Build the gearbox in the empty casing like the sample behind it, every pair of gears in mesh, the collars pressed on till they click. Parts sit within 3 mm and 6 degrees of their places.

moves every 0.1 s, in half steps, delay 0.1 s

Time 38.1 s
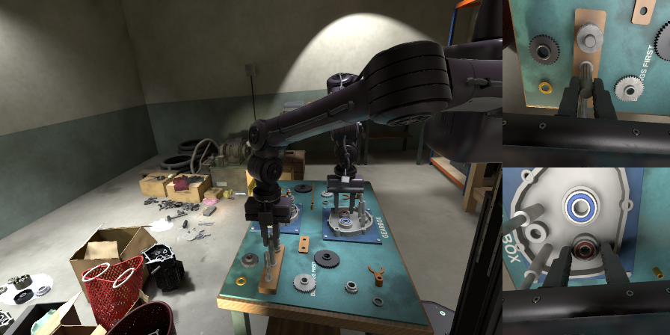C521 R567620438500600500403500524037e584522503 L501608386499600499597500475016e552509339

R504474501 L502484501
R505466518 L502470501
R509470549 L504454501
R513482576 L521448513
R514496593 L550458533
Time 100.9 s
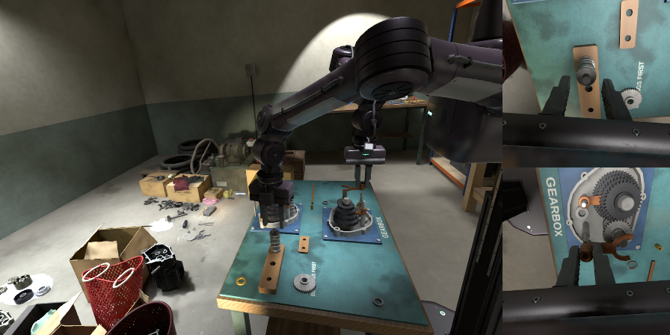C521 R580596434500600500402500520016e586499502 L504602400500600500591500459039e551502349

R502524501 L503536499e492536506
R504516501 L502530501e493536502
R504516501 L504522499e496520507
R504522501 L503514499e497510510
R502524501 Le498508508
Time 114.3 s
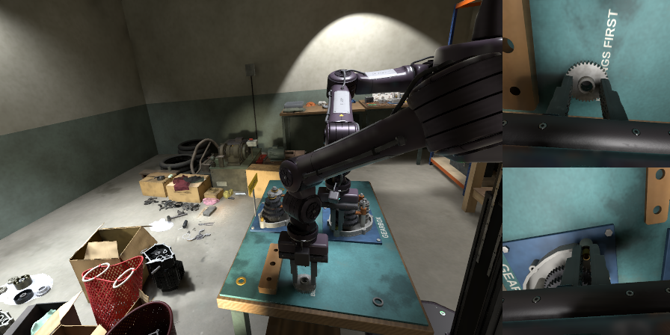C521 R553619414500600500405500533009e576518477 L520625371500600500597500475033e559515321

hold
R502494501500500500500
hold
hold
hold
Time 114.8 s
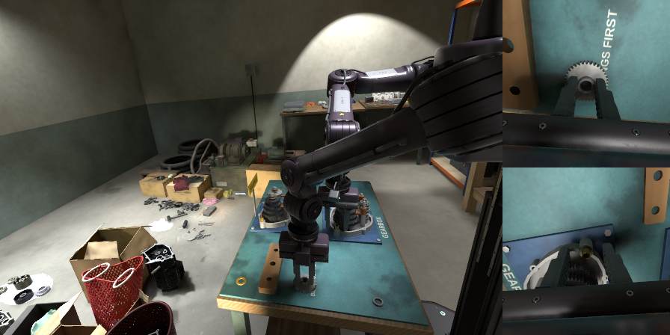C521 R553619414500600500406500533041e576518477 L520625370499600500597501475021e559515321

hold
R503490503 L505492504
R503472503 L508480509
R503448505e503466505 L515466519
R499424508e505448510 L527456534e497480510
R492422531500498500500e512434523 L540448553500502500500
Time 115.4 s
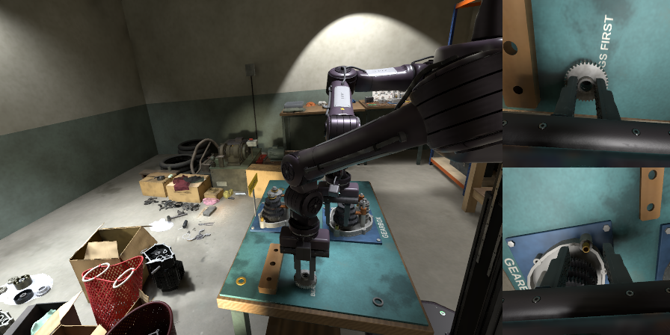C521 R553611414500600500405500533041e577510479 L522620373499600500597501475021e559512321

R481446565e516442541 L549444568
R471474589500498500500 L555446577498502499500
R466496598 L558448582
R466510598500498500500 L560452582501504498500
R467518596500496500500 L560456582
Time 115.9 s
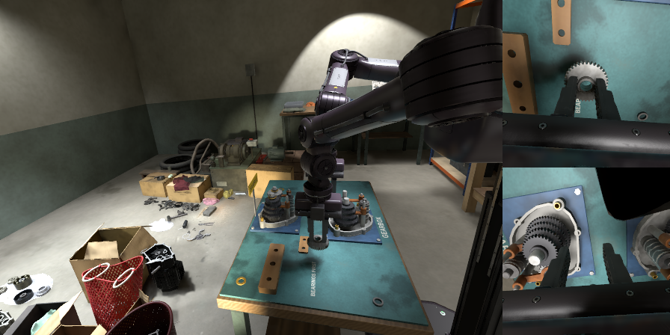C521 R546601435500600500405500531041e582502494 L536606393499600500596500473021e555506330

R469522597 L560458580500502500500e480480563
R469524597500498500500 L562460583500502500500e483466572
R469526597 L563464585e488460582
R467526595499498502500 L563470585500502500500e491472587
R467526596 L564474588e493482588
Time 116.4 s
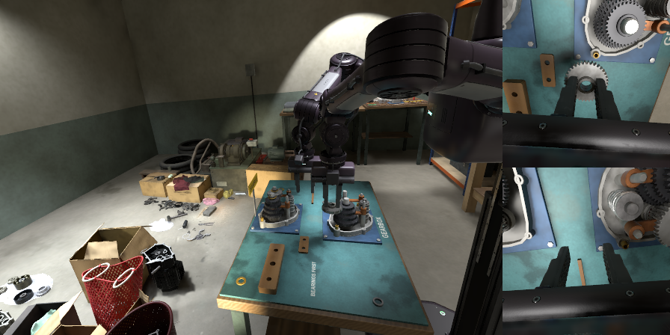C521 R536608461500600500404500529041e587505506 L552596416500600500596500471021e551498350

R467526595502498501500 L564480588500502500500e503474595
R467526595502498501500 L557492577500504500500e507480588
R467524595500498500500e502532513 L547508562e504502571
R467522595500498500500e501542511 L532512538e500512544
R467520595502498501500e497542503 L514506515e500506519
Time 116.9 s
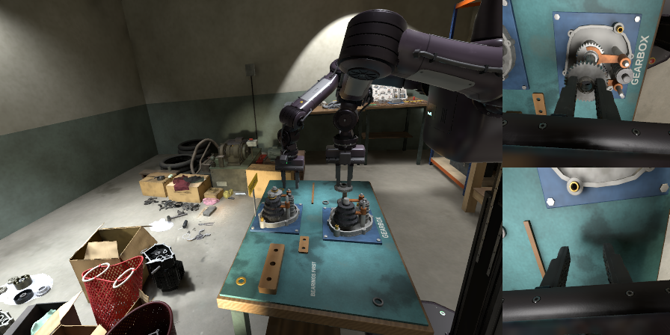C521 R526616488500600500404500527041e589512511 L567594437500600499595500469021e552496372

R469514584 L502500501
R476506568501498503500e492530491
R486500544e494526492
R496500520500498500500e493516489 Le501504498
hold
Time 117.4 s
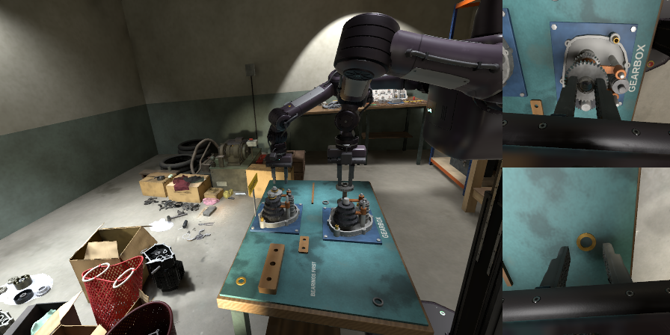C521 R519619507500600500403500525041e588518510 L567595438500600500595500469021e552495372

hold
hold
hold
hold
R504498495 L501500496
R504498493 L500500494
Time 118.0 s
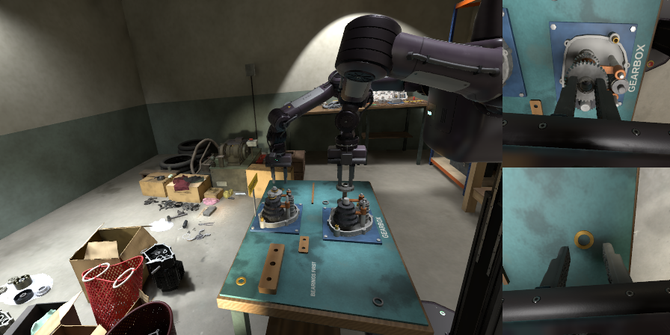C521 R519619507500600500403500524041e588518510 L567595438500600500595500469021e552496372

hold
hold
hold
R505516497 L503502499500502500500
R507532498 L504508501
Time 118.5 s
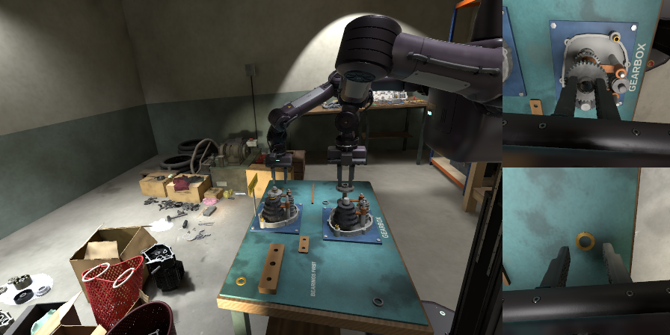C521 R519619507500600500403500524041e588519510 L567595437500600500595500469021e552496372

R505534497 L502512501
R503528499 L501514498
R503520499 L503518497
R505512497 L503522497502500501500
L503522499
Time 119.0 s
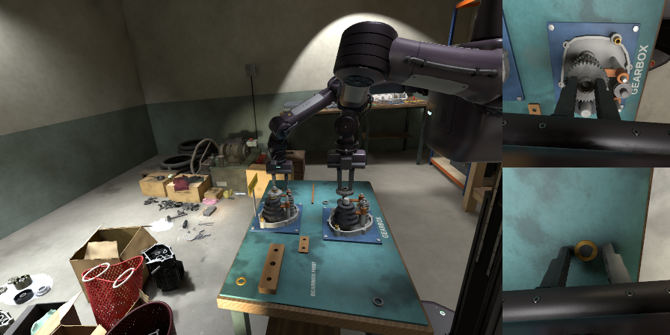C521 R519628506500600500403500524041e587523509 L567600438500600500595500468021e552499373

R503500497 L503522499
L501516498
L501510498
hold
hold
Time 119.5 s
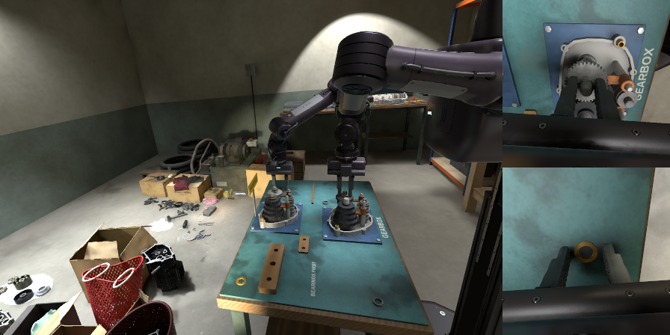C521 R519628506500600500403500524041e587523508 L567605438500600500595500468021e551502374

R503500497500500500479 L503502499500500500517
hold
hold
hold
hold
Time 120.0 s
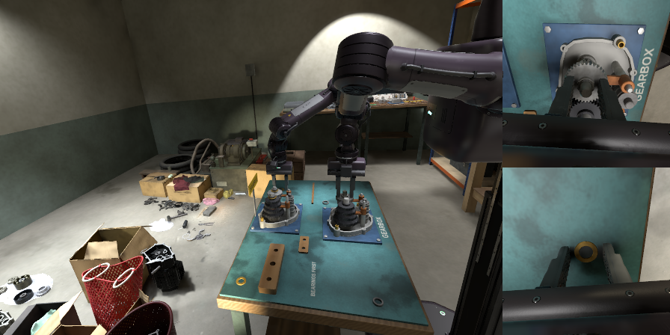C521 R519628506500600500403500524032e587523508 L567605438500600500595500468038e551502374

hold
R505498497 L501494496
R507490490 L501478496
R512480481 L500462494
R521468467 L492458466
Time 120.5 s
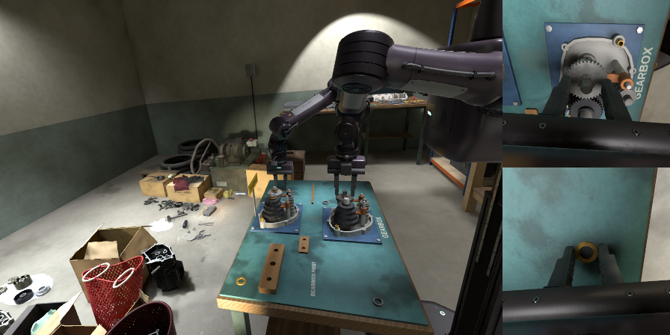C521 R520626504500600500403500524029e588522510 L567601437500600500595500468038e551500372

R529460448 L479462436500498500500e501472431
R537456430 L456482423e501480418
R543454417 L433504422500498500500
R546454416 L423518427
R548456417 L419524432500498500500
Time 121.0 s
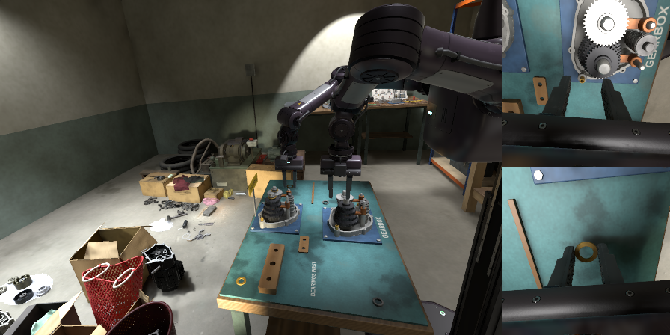C521 R531614486499600500403499524029e592514516 L553598418500600500595500470038e552497352

R549458415e495478490 L420528436
R549460413e492480487 L419530438
R549462413e489482482 L417530439499498502500
R549464413e486466472 L414530441
R550466411e482468465 L415528445500498500500
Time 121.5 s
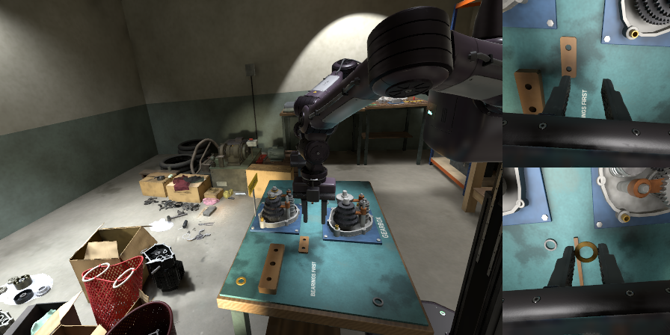C521 R544604462500600500403500524029e591507512 L529607401500600500596500471038e553501340

R550468411e480470458 L414528447500498500500e494532492
R550472411e479468453 L412528448499498502500e492538498
R550474411e478478451 L411528450499496502500e491542508
R552480410e475490446 L410526452e489540520
R552488412e478480438 L410524454
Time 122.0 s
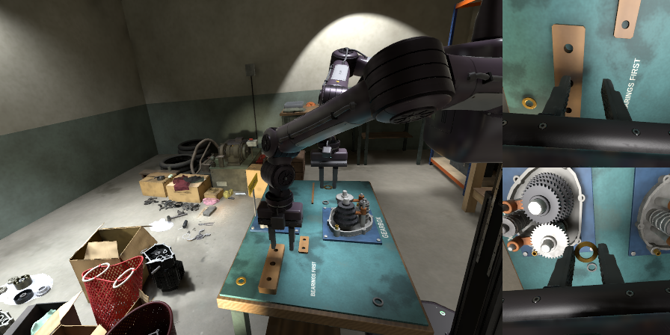C521 R557596437500600500403500525029e585500500 L504615387501600500596500474038e551510340

R542500427e481486441 L404518459499498502500e484542549
R534512448e483504455 L405516461e485552567
R519510473 L419510470e488554576
R506502494 L437504482499498502500
L468498494
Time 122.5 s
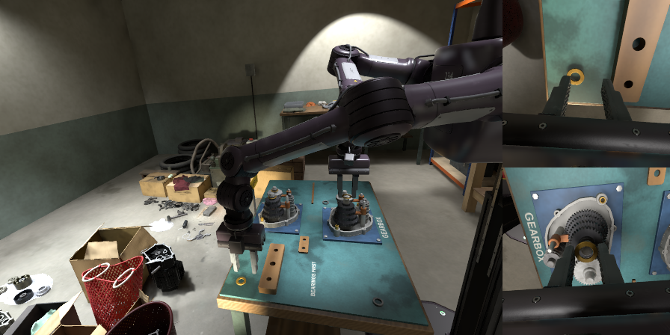C521 R564598424500600500403500524029e582498490 L480620377501600500597499475038e548522357

L494494500
hold
hold
hold
hold
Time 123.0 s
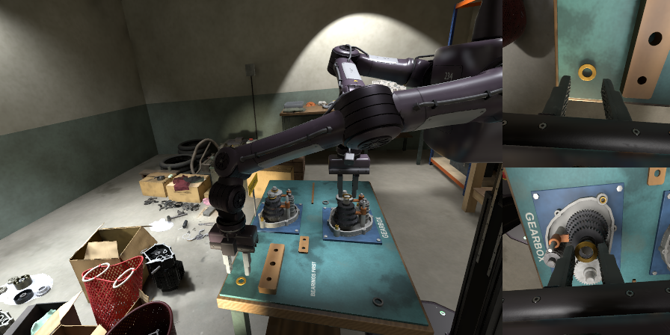C521 R564598424500600500403500524029e582498490 L479619376500600500597500475038e548523358

R503500505
R502500507 L510496503
L510496503
hold
hold
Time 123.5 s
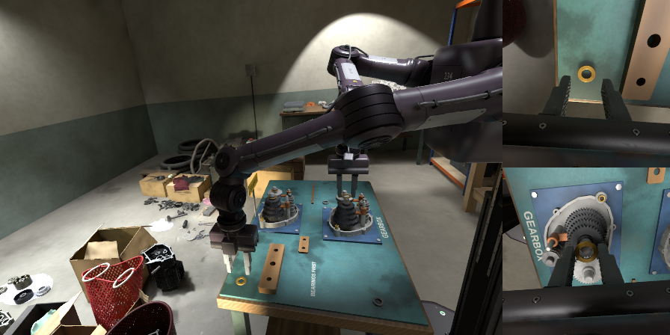C521 R564598425500600500403500524029e582499490 L479619377500600500597500475038e548523358

R501504503 L506514500
R502508501 L506530502
R502510501 L508534502
R502512501 L506526500
R504514501 L506518500
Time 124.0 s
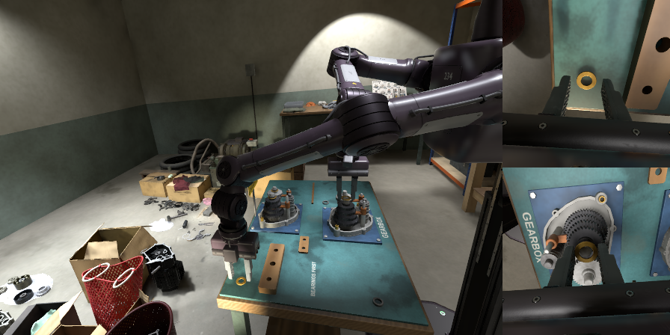C521 R564600425500600500403500524029e581500490 L479626377500600500597500475038e548528361

R501516503 L506510502
R501514503 L506504500
R501510503
hold
hold
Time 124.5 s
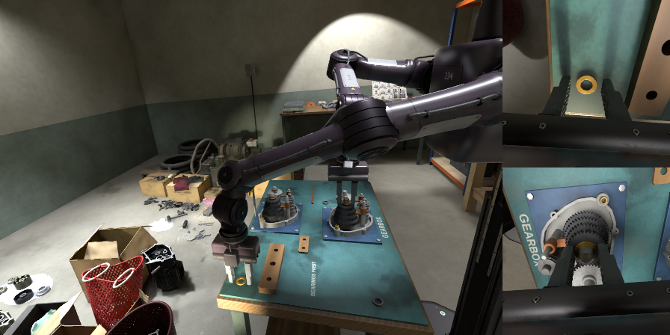C521 R564603425500600500403500524029e581502490 L479627377500600500597500475038e549529362

R501500503500500500510 L506500500500500500479
hold
hold
hold
hold
hold
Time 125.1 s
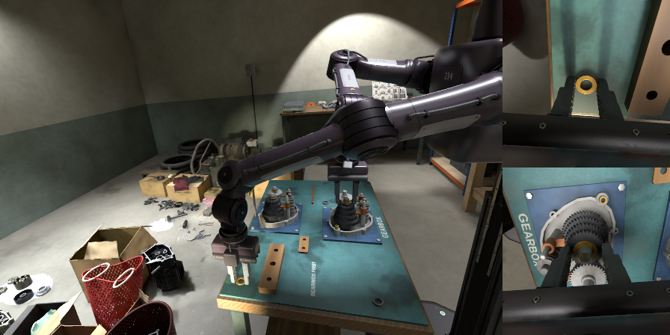C521 R564604425500600500403500524039e581502490 L479627377500600500597500475025e549529362

R504496499 L508498501
R504480501 L513488504
R502464507 L520476509
R502460534 L536464518
R499466567 L553458532
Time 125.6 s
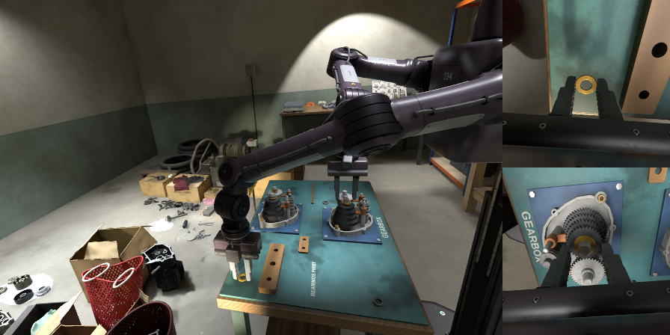C521 R563598428500600500403500524039e583499493 L483624379500600500597500475025e548524355

R498478592e538480571 L567452545
R498490604e544484573 L579452555
R497498606e546494572 L585456557
R498500604e549498568 L587458557
R498498604 L587462557
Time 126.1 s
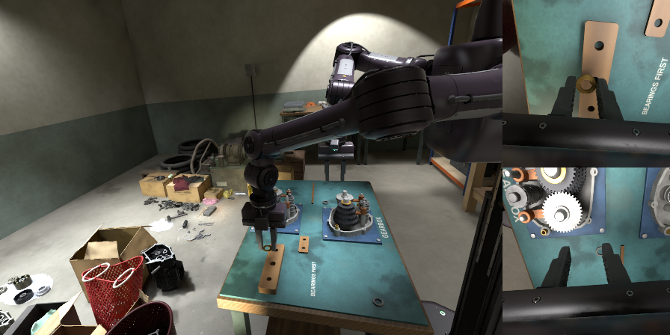C521 R562595455500600500403500524039e596495514 L503611393499600500597501475025e550515342

R497498602 L587464557e501474503
R497496587 L587466557e500466515
R499494567 L586466559e498474518
R499496535 L587470557e498468531
L589472556e498470533
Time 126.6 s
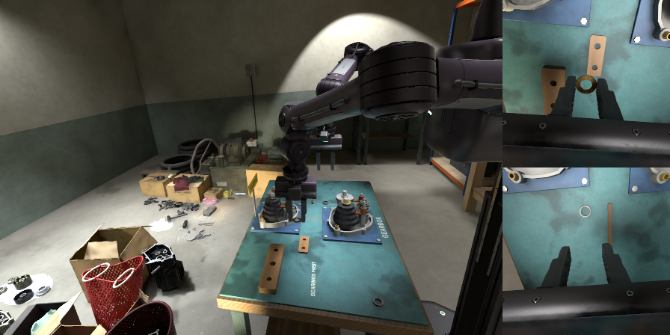C521 R561594476500600499403500524039e607495526 L526602410499600500597501475025e551506345

L589474556e498472539
R503500497 L587476557e499470548
L588478558e499478554
L590482559
L590488560e501490563
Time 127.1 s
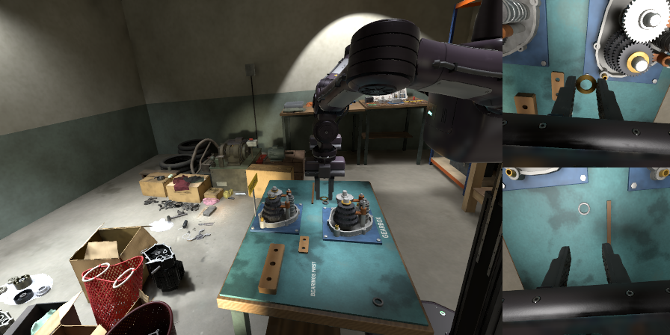C521 R561594476500600500403500524039e607495526 L551596426500600500597500475025e550500357

L587494557e506480571
L573504547e507490563
L556514535
L530512518
hold
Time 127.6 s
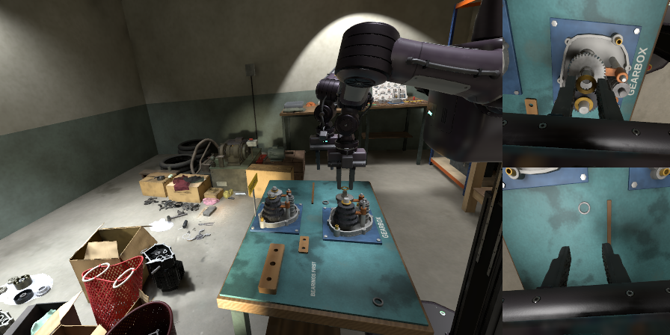C521 R561594476500600500403500524039e607495526 L568598438500600500597500475025e552499372

L501500496
hold
hold
L503498499
R501498496 L501498498
R502496494 L499498496
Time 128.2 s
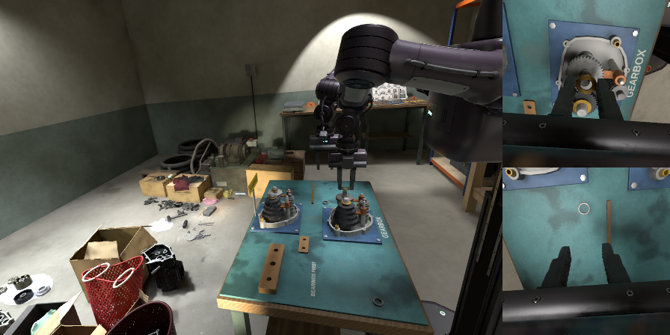C521 R561594476500600500403500524039e607495526 L568598438500600500597500475025e551499372

hold
hold
hold
hold
L501504498
L499510497
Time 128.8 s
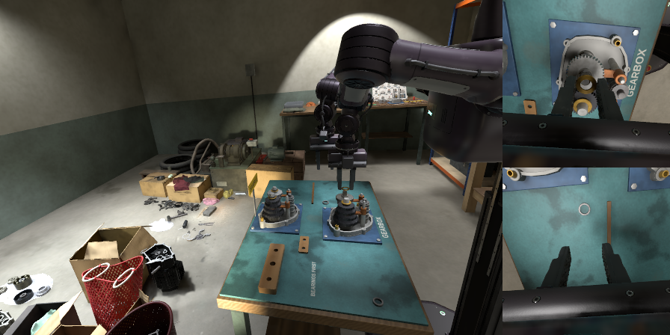C521 R561594475500600500403500524039e607495526 L567598438500600500597500475025e551499372

L499512497
L501512498
L503514499
L503516499
L501512498
